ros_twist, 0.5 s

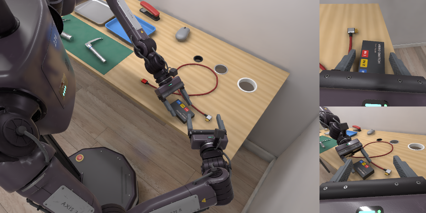R 547 -22 137, 8 98 -20, 99 -9 -5, 93. L 493 101 33, 45 -68 -58, -84 -55 0, 77. Camera 345 -464 862, 6 57 -82, 99 -10 0

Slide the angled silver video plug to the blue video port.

right_twist: {linear: {x: 0.000, y: 0.000, z: 0.000}, angular: {x: 0.00, y: 0.00, z: 0.00}}
right_gripper: {position: 0.093}
left_twist: {linear: {x: 0.134, y: -0.034, z: 0.029}, angular: {x: 0.00, y: 0.01, z: 0.26}}
left_gripper: {position: 0.029}
